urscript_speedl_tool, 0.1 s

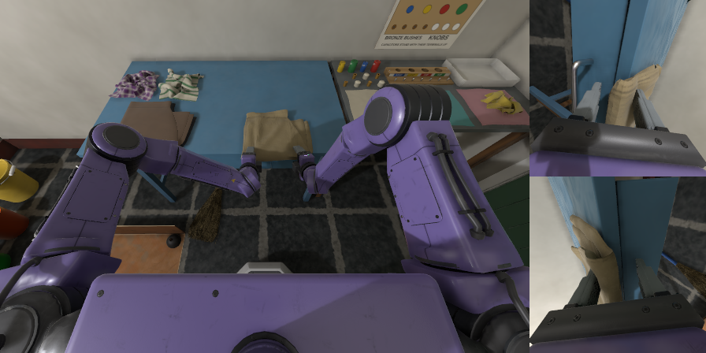R 134 647 473, -18 49 85, 10 87 -48, 58. L -56 644 469, 1 50 87, 0 -87 50, 53. Base. Head 0 60. Camera 1435, 0 87 50, 100 0 0

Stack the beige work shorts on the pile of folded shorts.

speedl(in_tool([0.001, -0.007, -0.018, -0.02, -0.02, 0.02]), a=5) # right
rq_move(120) # right
speedl(in_tool([0.001, 0.010, -0.008, -0.02, -0.04, -0.01]), a=5) # left
rq_move(129) # left
set_base([0.000, 0.000, 0.00])
set_head([0.00, 0.00])
